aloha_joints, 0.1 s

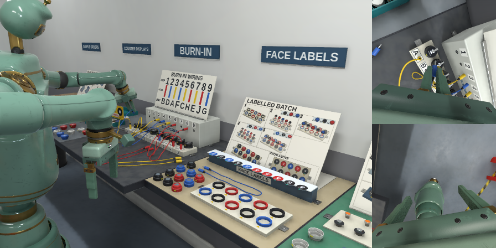R joints 60 98 -58 143 -122 98 -132, 284 -369 157, -1 0 -100, -54 -84 0, 110. L joints 60 72 -51 90 91 -87 113, 538 518 136, 36 13 -92, 90 -33 30, 11. Torso joints 304. Base. Camera 228 -1131 528, 34 90 -28, 93 -36 -1
[1.043, 1.260, -0.884, 1.575, 1.593, -1.523, 1.978, 0.10, 1.046, 1.718, -1.021, 2.489, -2.125, 1.717, -2.301, 1.00, 0.304, 0.000, 0.000, 0.000]

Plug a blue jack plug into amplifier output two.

[1.048, 1.209, -0.924, 1.605, 1.359, -1.357, 1.659, 0.00, 1.046, 1.718, -1.022, 2.489, -2.125, 1.715, -2.300, 1.00, 0.304, 0.000, 0.000, 0.000]
